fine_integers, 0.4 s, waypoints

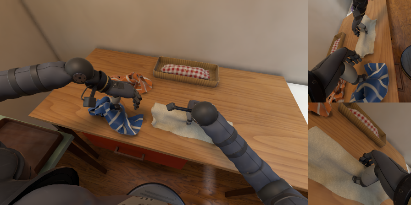R 478 -52 880, 0 0 -100, 100 1 0, 43, tips 16 18 124, 21 76 125, 4 76 125, -13 76 121, -27 73 109. L 399 202 973, 0 1 -100, -50 86 1, 44, tips 14 -17 124, 21 -76 125, 4 -77 125, -12 -77 122, -28 -79 109. Base. Head 15 52. Camera 123 20 1408, 60 16 -79, 26 -97 0
47802,-5248,87989,22138,22268,33,4272,1600,1850,12409,2122,7630,12544,405,7614,12511,-1250,7622,12126,-2729,7270,10875,39941,20196,97252,-8208,30300,98,4447,1449,-1708,12418,2088,-7627,12522,409,-7684,12537,-1236,-7672,12170,-2759,-7941,10945,0,0,0,2606,9070

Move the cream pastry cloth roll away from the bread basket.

48132,-6352,89933,22137,22277,48,2772,1757,4535,11708,2091,6119,12218,453,6705,12297,-1237,7316,12073,-2731,7082,10875,39915,20194,97250,-8207,30298,96,4445,1467,-1751,12420,2082,-7556,12520,411,-7692,12534,-1232,-7689,12171,-2750,-7923,10870,-3,0,-1,2600,9078
